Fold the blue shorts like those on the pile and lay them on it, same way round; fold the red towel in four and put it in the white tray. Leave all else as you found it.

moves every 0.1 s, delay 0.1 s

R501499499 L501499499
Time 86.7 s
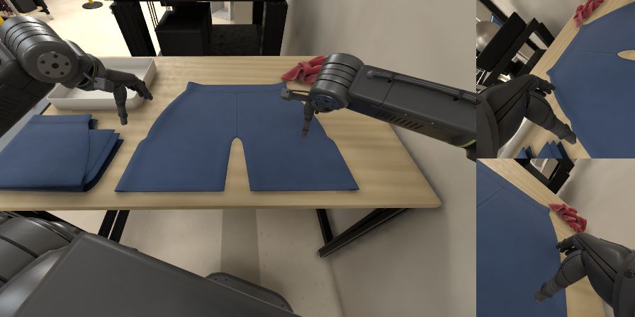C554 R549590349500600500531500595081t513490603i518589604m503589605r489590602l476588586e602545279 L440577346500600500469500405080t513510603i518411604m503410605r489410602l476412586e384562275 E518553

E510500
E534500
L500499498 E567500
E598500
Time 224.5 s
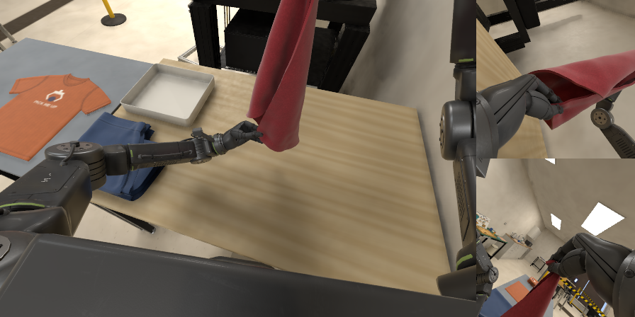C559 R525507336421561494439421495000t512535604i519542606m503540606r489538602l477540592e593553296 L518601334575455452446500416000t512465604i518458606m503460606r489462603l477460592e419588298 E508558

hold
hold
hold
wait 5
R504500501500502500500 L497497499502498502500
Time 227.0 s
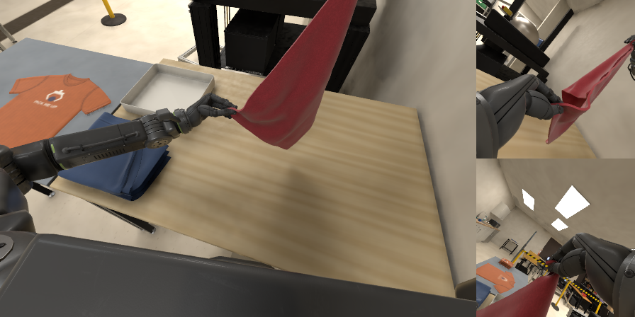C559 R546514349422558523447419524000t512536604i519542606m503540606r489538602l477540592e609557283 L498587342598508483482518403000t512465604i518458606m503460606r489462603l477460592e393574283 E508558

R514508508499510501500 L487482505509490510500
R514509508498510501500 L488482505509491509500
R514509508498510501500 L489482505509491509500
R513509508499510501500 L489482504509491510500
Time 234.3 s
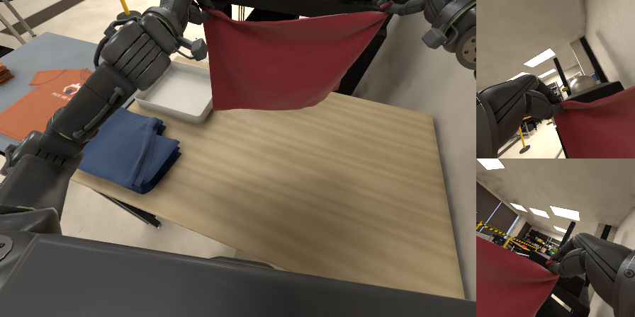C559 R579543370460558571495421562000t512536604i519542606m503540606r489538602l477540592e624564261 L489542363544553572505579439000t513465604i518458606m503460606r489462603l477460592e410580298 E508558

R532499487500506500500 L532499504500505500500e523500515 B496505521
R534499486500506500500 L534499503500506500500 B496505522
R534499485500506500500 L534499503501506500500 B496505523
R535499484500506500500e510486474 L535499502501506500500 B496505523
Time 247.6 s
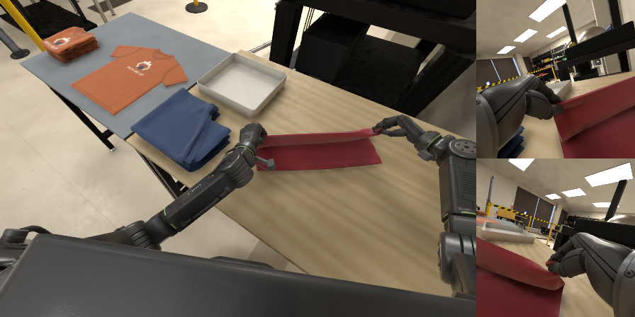C559 R616624355443572540493447584000t512536604i519542606m503540606r489538602l477540592e608597256 L523624348546574549507552415000t513465604i518457606m504460606r489462603l477460592e443620263 E508558

R503517480497497504500 L500518480497500500500
R503519481497497504500 L500518481497500499500e498503486
R502518482497497504500 L500518482497500499500e497502487
R502517484497497504500 L500517483
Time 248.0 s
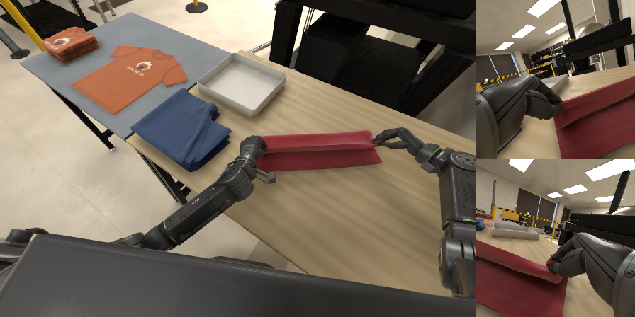C559 R617631349438570536493450586000t512536604i519542606m503540606r489538602l477540592e608598254 L523630341546575547507549413000t513465604i518457606m504460606r489462603l477460592e443622257 E508558

R501513487498498503500 L500514486498500500500
R501510490498498503500 L500511490
L499507494
hold
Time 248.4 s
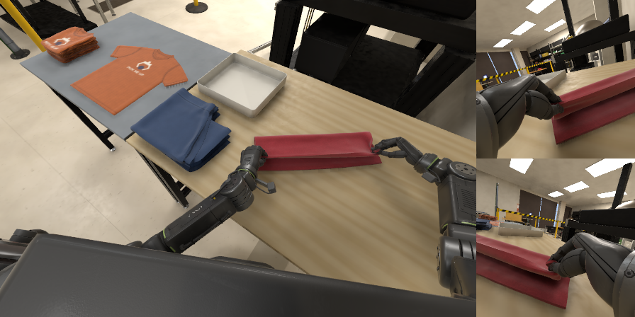C559 R618637344434568532493452588000t512536604i519542606m503540606r489538602l477540592e607598255 L524636336547576545507547412000t513465604i518457606m504460606r489462603l477460592e443622253 E508558

hold
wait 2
R499500498500500499500 L499500499499500500500
R500501498499501499500 L499501498499500501500
R501503497498501498500 L499503497498500501500
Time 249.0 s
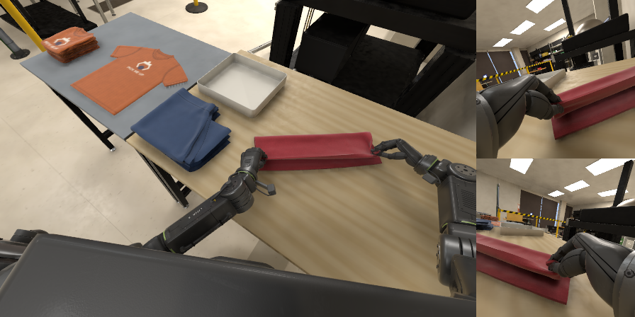C559 R618637343434568531493453588000t512536604i519542606m503540606r489538602l477540592e607598255 L524637336547577544507547412000t513465604i518457606m504460606r489462603l477460592e443622252 E508558

R501503496 L499504497498499502500
R501503496498501498500 L499504497498499502500
R501503496 L499504497498499502500
R501502497 L499503497
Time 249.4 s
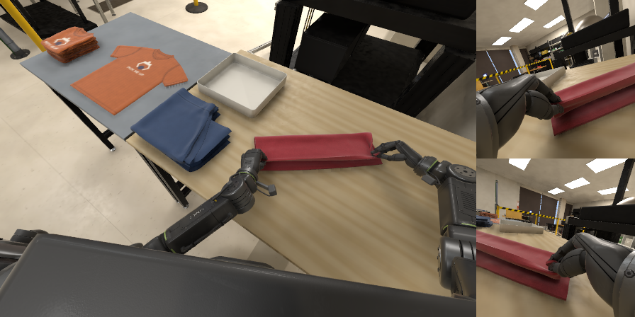C559 R619639342435570530493455589000t512536604i519542606m503540606r489538602l477540592e608598253 L524639335545579543507545411000t513465604i518457606m503460606r489462603l477460592e443623252 E508558

R501502498499500499500
R500500498499500499500 L499501498
hold
hold
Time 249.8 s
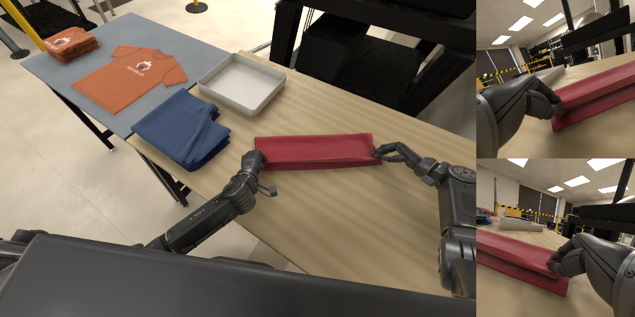C559 R619640342436571530493456590000t512536604i519542606m503540606r489538602l477540592e608598253 L524640334544579542507544410000t513465604i518457606m504460606r489462603l477460592e444623252 E508558

R500499499
hold
hold
hold
Rt505530482i497483491m502491494r500502501l499502500 Lt504470482i497518490m501509494r500498500l499498501
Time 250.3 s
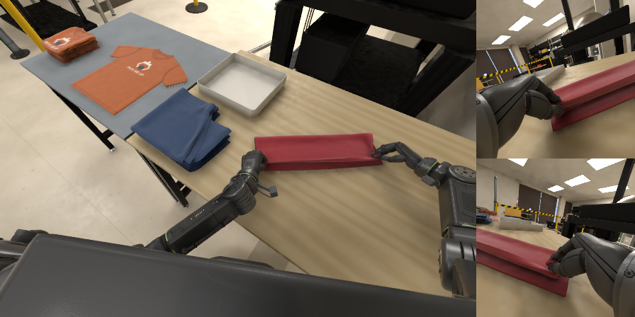C559 R619640342436571530493456590000t512536604i519542606m503540606r489538602l477540592e608598253 L524640334544579542507544410000t513465604i518457606m503460606r489462603l477460592e444623252 E508558

Rt502511494i498497498m501504498r500508501l498508501 Lt501489494i499501499m500495499r499491501l498492502
Rt501487500i500516501m500516499r499518501l499521501 Lt500512500i499485501m500480501r499481501l499479501
Rt500477501i500520500m501519500r499522501l501520500 Lt499522501i499485499m500476501r500478500l500478500
Rt501474501i499521499m502516499r500515500 Lt499524501i499482498m501480499
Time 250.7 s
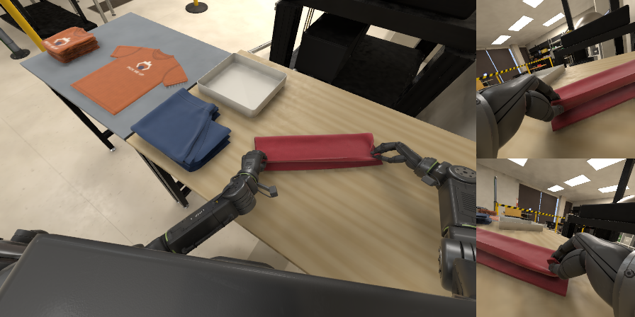C559 R619640342436571530493456590004t513533603i518550606m502550605r489550603l475553593e608598253 L524640334544579542507544410006t514468603i518449607m503449606r488449604l475447593e444623252 E508558

Rt500484500i499511498m501512499r501508499l501506499 Lt499514500i500489498m501492498r501491499l501494499
R498499499i499503500m501506500r501505499l501505499 Lt500504500i500494500m500499499r501496499l501496499
Rt500499500 Lm500501500
Rt500501500
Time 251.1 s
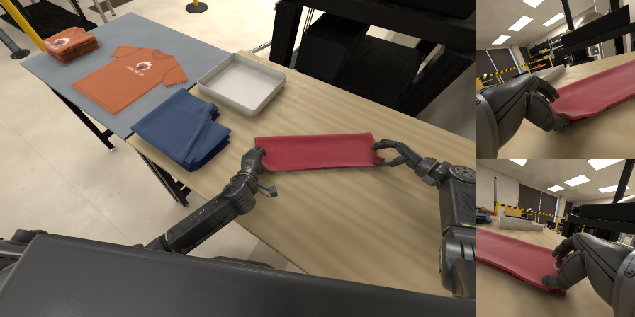C559 R619640342436571530493456590039t513513604i517565605m504564605r489563602l477564592e608598253 L524640334544579542507544410038t513486604i518436605m503436605r490437602l476435592e444623252 E508558

Rt500502501l500501500 Li500501500r500499500
R500499498499500499500 L499499498499500501500
R502499496498501498500e505497494 L499499496497499502500
R505498492497501496500 L498499492496498503500
R507498489495502495500 L499499489494498504500
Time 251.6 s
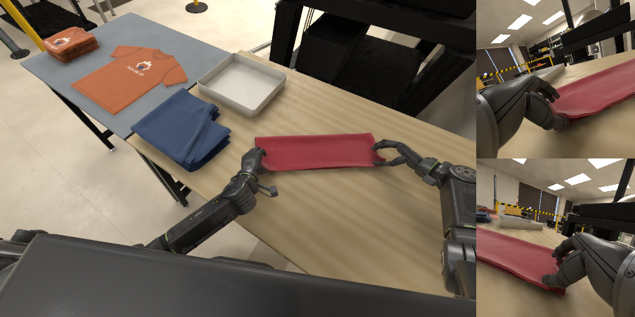C559 R620640341437572529493458590037t513515605i517564606m504564606r489564602l477566592e608598253 L524640334542581541507542410037t513485605i518436605m504436605r490436602l476434592e444623252 E508558

R509497486495502494500 L499499486494498505500
R509498485496502495500 L499498485495498504500
R510497484498502495500 L498498483497498503500
R511497483499502495500 L498498482498499503500
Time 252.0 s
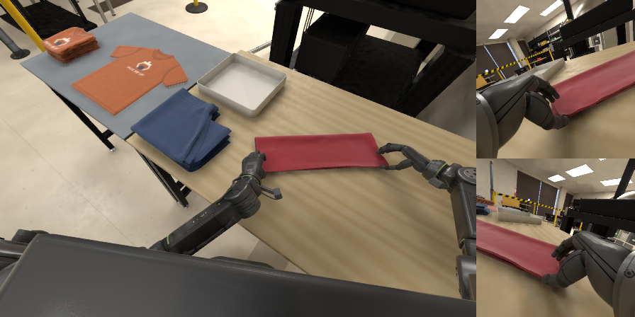C559 R624640336443578526492463593037t513515605i517564606m504564606r489564602l477566592e612597245 L523639328537586536508536407036t513485605i518436605m504436605r490436602l476434592e445623249 E508558

R510497482499502496500 L499498481499499503500e500501492
R510497482499501496500 L499497482499499503500
R508496483499501496500 L500497484498499502500
R505496486499501496500 L500496486498499502500
